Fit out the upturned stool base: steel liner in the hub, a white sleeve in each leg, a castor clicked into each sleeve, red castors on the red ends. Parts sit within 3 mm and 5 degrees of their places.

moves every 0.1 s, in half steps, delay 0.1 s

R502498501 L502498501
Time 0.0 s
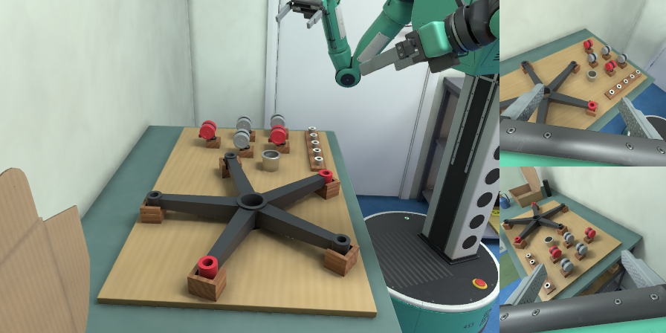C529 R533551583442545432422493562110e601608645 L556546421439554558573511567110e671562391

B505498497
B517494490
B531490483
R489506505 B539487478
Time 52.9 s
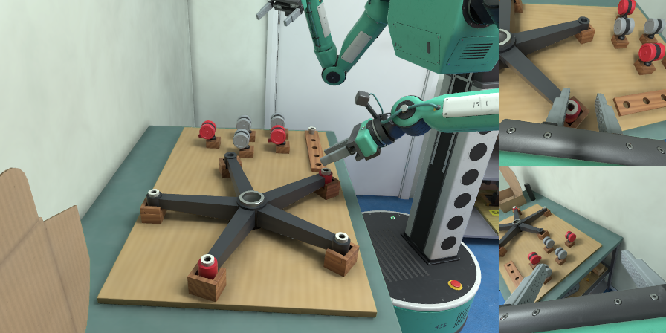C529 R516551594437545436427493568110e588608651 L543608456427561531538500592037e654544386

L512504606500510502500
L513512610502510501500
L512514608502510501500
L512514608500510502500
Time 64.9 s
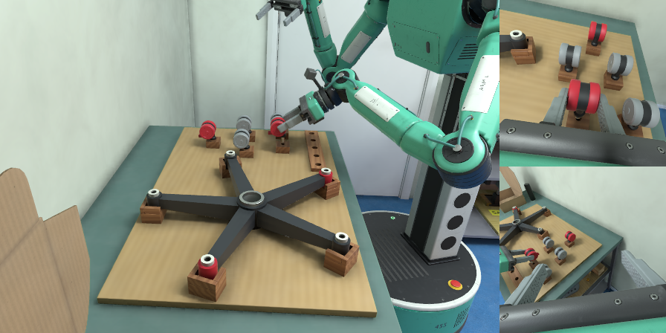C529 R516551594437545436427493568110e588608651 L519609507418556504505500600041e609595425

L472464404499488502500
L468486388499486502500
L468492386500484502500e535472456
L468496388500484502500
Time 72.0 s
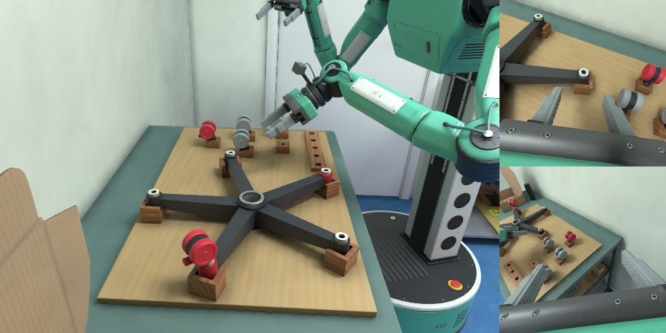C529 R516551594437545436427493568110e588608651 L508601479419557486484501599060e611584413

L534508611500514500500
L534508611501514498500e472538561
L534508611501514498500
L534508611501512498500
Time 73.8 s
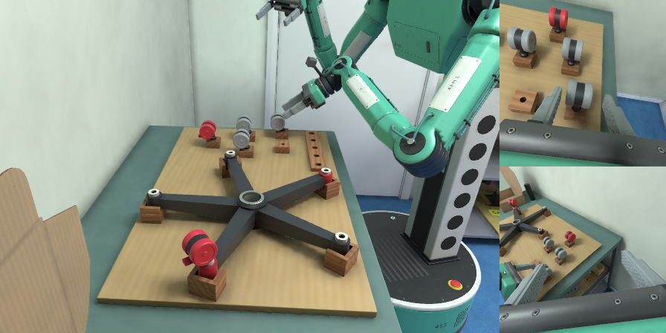C529 R516551595437545436427493568110e589608651 L525611535420559504505500600060e598602447

hold
hold
L494514500
L485528498
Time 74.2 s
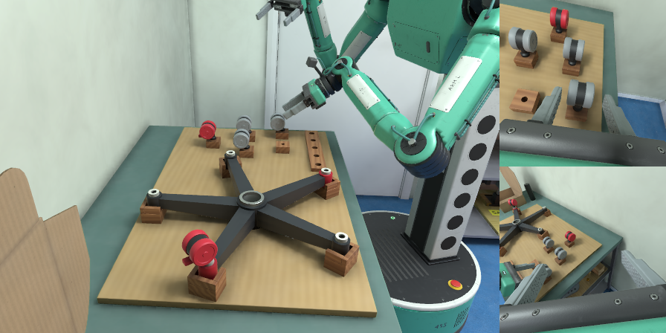C529 R516551594437545436427493568110e589608651 L525611534420559504505500600060e598602447

L481534497502500500500
L483528496
L491516498
L500504500500502500500
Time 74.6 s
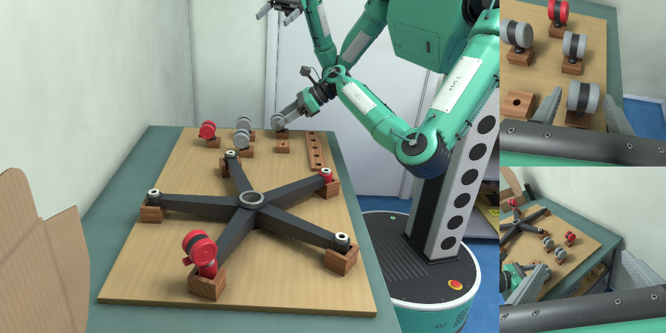C529 R516551594437545436427493568110e589608651 L521618534420560504505500600060e599602447

hold
L502498500500500500470
hold
L501498498
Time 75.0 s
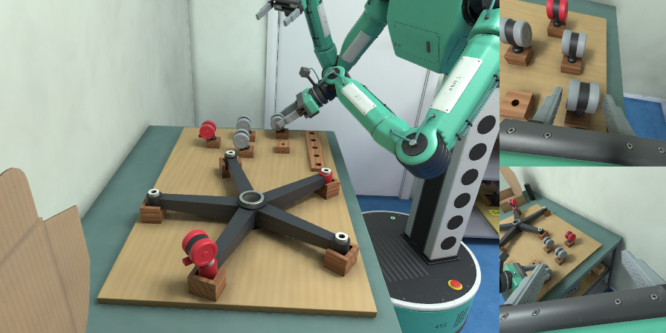C529 R516551594437545436427493568110e589608651 L521618534420560505506500600048e599602447

hold
hold
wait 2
L502474500
L502450493
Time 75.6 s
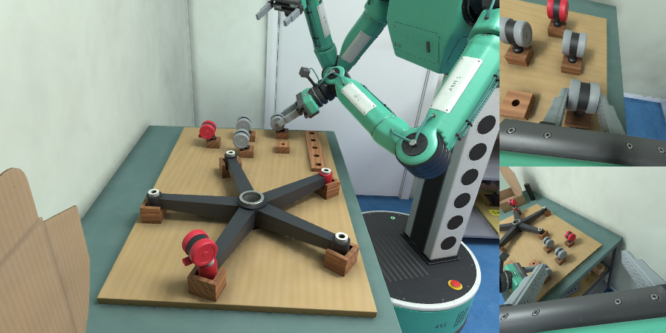C529 R516551594437545436427493568110e589608651 L521618534420560505506500600041e599602446

L506436468500496500500
L508436434500490500500e505484464
L512456406500486502500
L514480389499482502500
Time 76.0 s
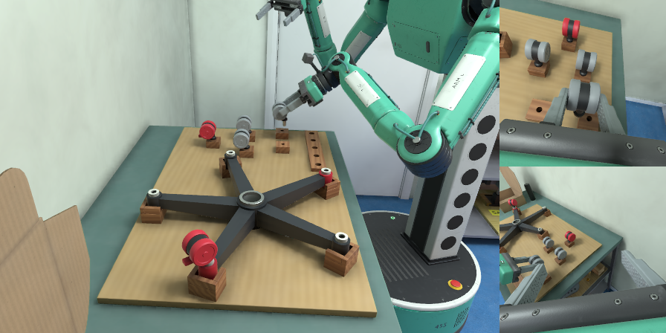C529 R516551595437545436426493567110e589608651 L522605525420560501501499600041e597599442

L516492383499482502500
L514492383499482502500
L514492383499482502500
L514492383500482502500
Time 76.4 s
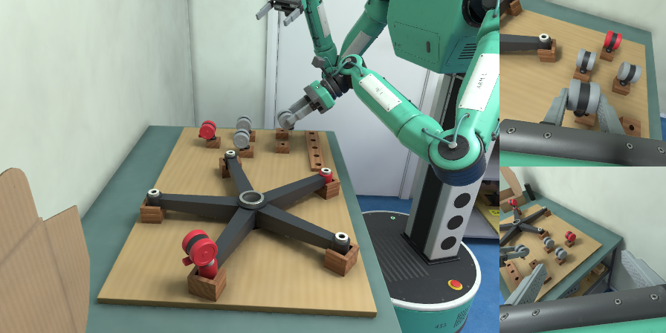C529 R516551594437545436426493567110e589608651 L524604500420559490488500599041e607595427

L516492383500482502500
L516492383498482500500
L514494383498482500500
L515494385499482502500
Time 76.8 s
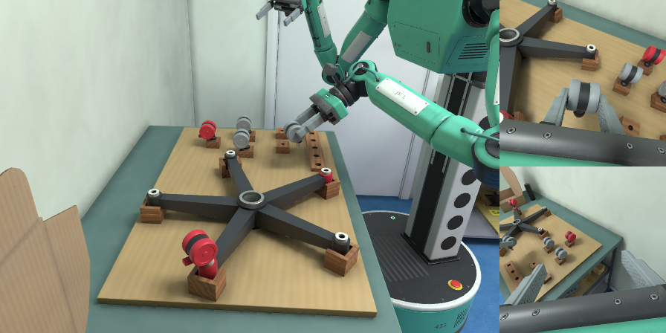C529 R516551594437545436426493567110e589608651 L527602476421558480476500597041e620587412

L517492385499482502500
L517490385499482502500
L516492383499482502500
L515494385498482500500
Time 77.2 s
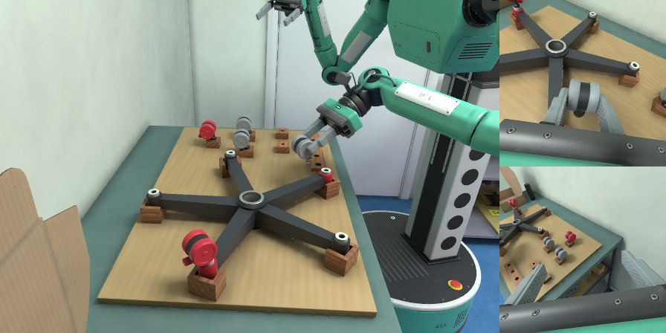C529 R516551594437545436426493567110e589608651 L530601451424557470463500593041e633576400

L515492385498482500500
L517492387500482502500
L517492387500482502500
L517492385499482502500
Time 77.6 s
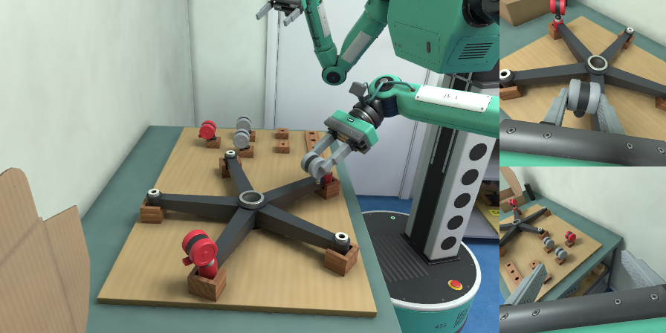C529 R516551594437545436426493567110e589608651 L533600426428556460451500587041e645563392

L517492387498482500500
L517492387498482500500
L516490389499482502500
L515492395499484502500
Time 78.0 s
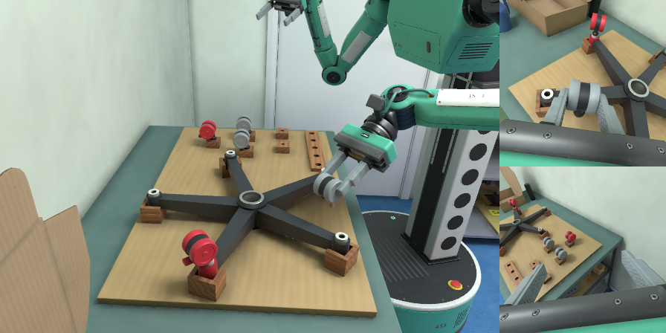C529 R516551594437545436426493567110e589608651 L536599405433556451442501581041e654552388

L514492416498486500500
L512494439500490500500
L507496469
hold
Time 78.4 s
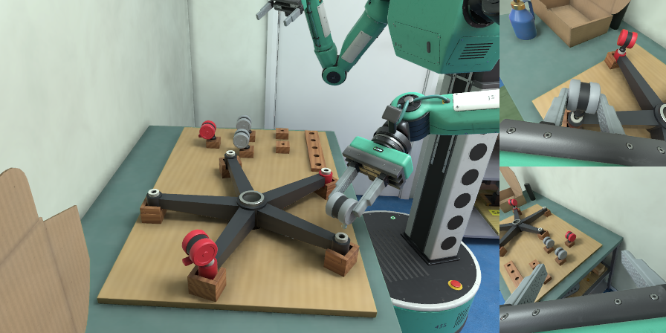C529 R516551594437545436427493567110e589608651 L538598385437555445434500575041e658545387

L502496501498498500500
hold
hold
hold
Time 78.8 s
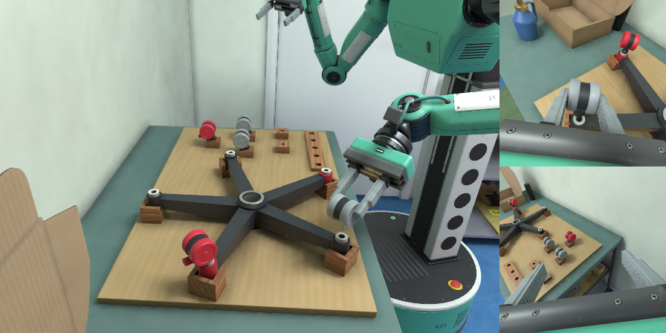C529 R516551594437545436427493567110e589608651 L538598385438555444433500574041e658545387

hold
L501498504
L499496504
L499496504
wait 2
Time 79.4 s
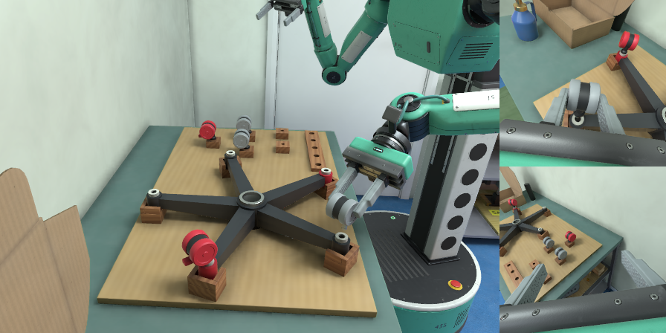C529 R516551594437545436427493567110e589608651 L538598385438555444433500574041e658545387

hold
L501510504502502500500
L499522504
L501526504
L500522502
L500520502
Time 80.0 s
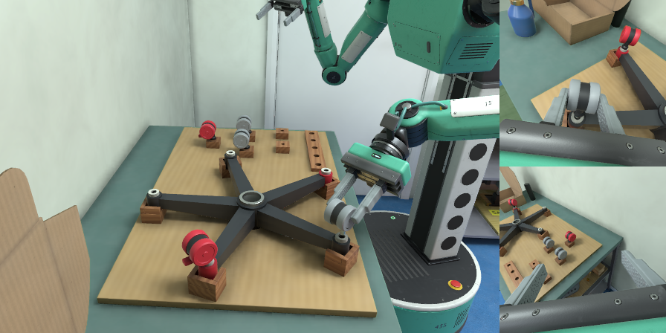C529 R516551594437545436427493567110e589608651 L538602385438555445434500575041e657547387

L502520501
L502520501
L502520501
hold
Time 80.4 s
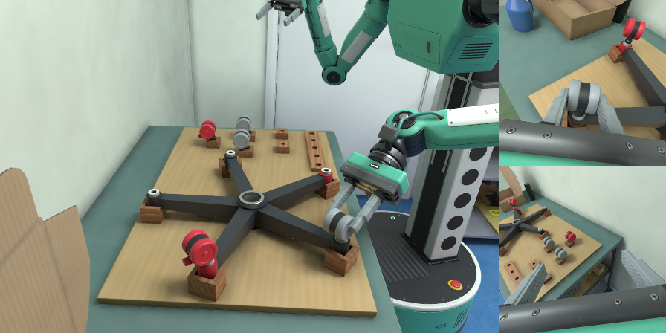C529 R516551594437545436427493567110e589608651 L538607385437555445434500575041e657549388

L502508501
hold
hold
L500506502
L500504502501500498513
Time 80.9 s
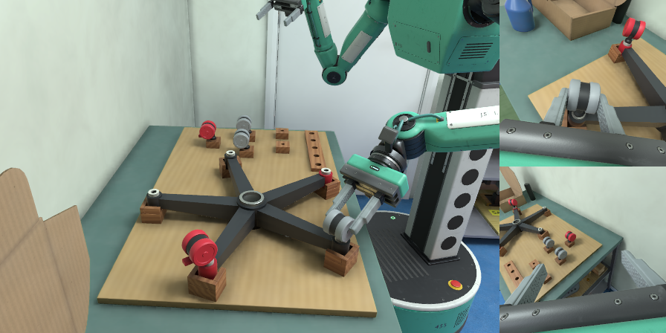C529 R516551594437545436427493567110e589608651 L538607385437554445434500575041e657550388

hold
hold
hold
L504490501
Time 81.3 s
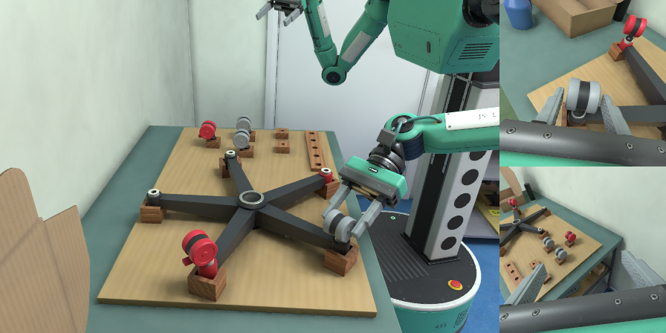C529 R516551594437545436427493568110e588608651 L537608385437555445434500575054e656550388

L502470501
L500450506500502500506
L491434529500506500500
L483430556500510500500
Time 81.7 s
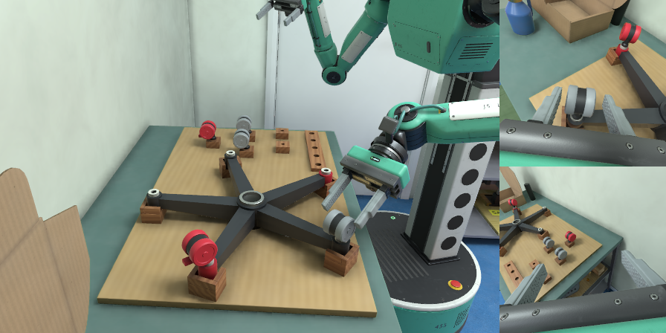C529 R516551594437545436427493568110e589608651 L537601386437555446434500576060e657547387

L471454583500516500500
L463488602500520500500
L461508611500522500500
L462510612500522500500
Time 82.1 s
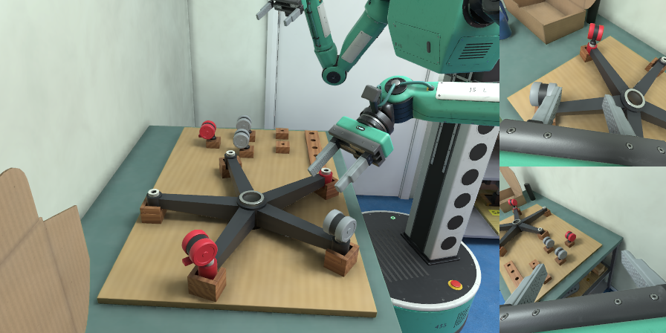C529 R516551594437545436427493568110e589608651 L531594404431556454444500583060e652551388

L462512614500524500500
L462512612500524502500
L462512612500522502500
L464512612500522500500
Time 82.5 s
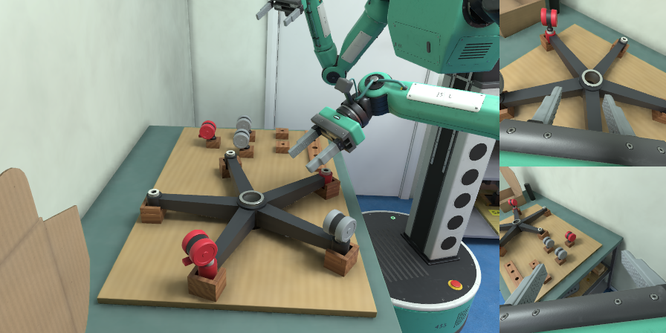C529 R516551594437545436427493568110e589608651 L522597428424555466459500591060e642563392

L464510612500522500500
L463512610500522500500
L463512610500522500500
L464512612500522500500
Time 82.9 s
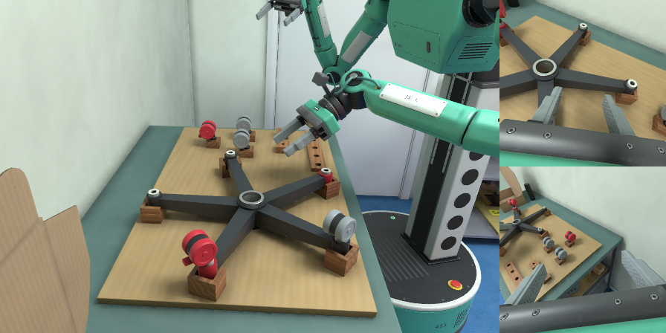C529 R516551594437545436427493568110e589608651 L515600449420556477472500596060e629574400

L464512614500524500500
L464512612502524500500
L464510612502522500500
L465510610500522500500e440532558
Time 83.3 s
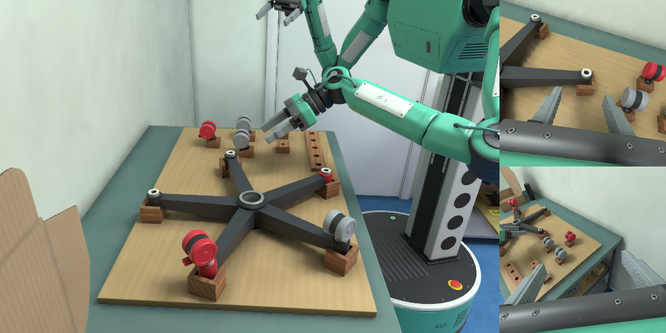C529 R516551594437545436427493568110e589608651 L507603473418556490488500599060e615582410

L467514609500522500500
L469518600500520502500
L478526576500514502500
L488532544
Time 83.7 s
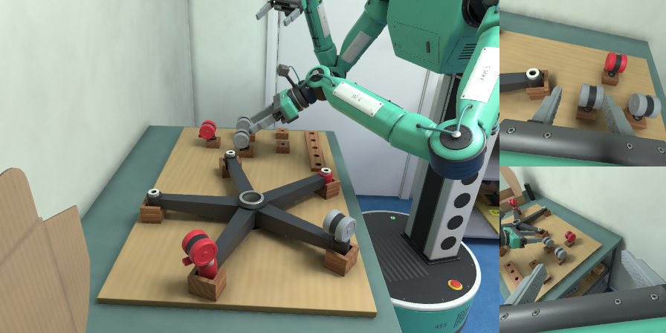C529 R516551594437545436427493568110e588608651 L499607498417556504505500600060e603588422

L497522519
hold
hold
hold
hold
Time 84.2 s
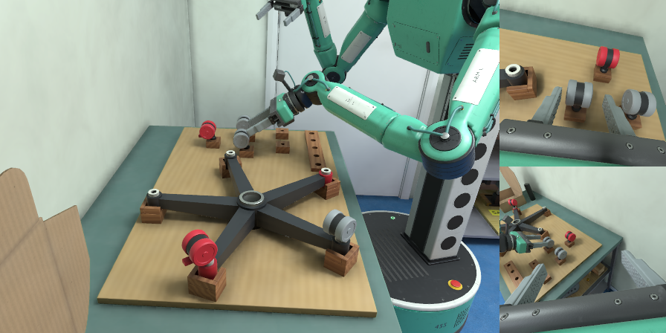C529 R516551594437545436427493568110e588608651 L497611502417556505506500600060e601590427

L503498497
L503498495
hold
hold
hold
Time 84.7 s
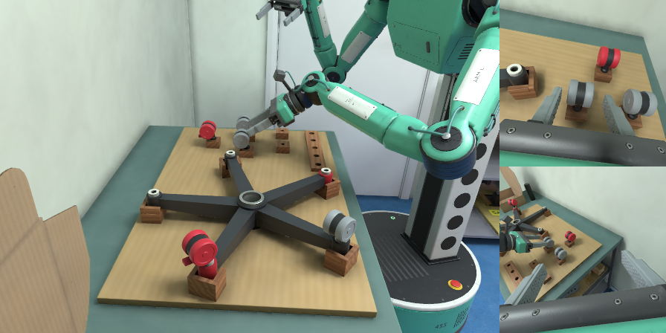C529 R516551594437545436427493568110e588608651 L498611502417556505506500600060e601590426

L491512498
L483528498
L479534499
L482530500
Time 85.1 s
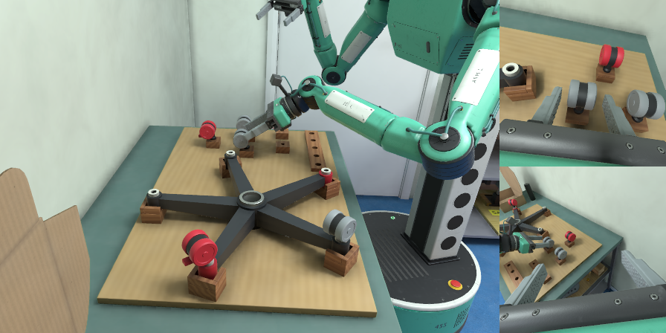C529 R516551594437545436427493568110e588608651 L495615501417556505506500600060e601591427

L490518500
L498506499500500498500
hold
L502496500500500500470
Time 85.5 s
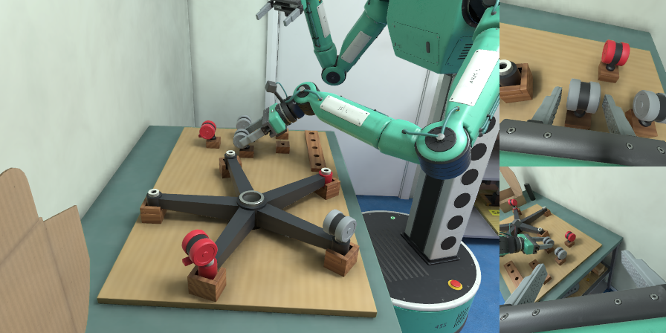C529 R516551594437545436427493568110e588608651 L492618501418556505506500600060e600591429

hold
hold
hold
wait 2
L502476500
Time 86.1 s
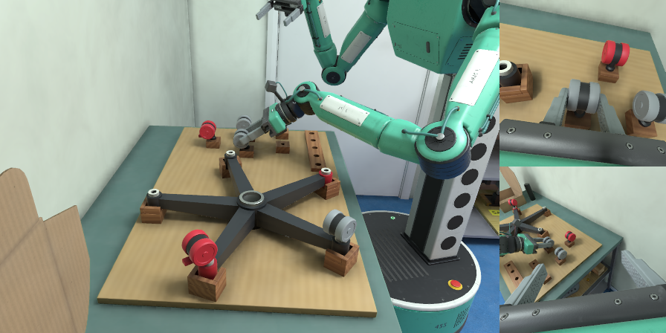C529 R516551594437545436427493568110e588608651 L493618501417556505506500600041e600591429

L500450498
L492424485500498500500
L482414467500496502500
L465432443500492502500
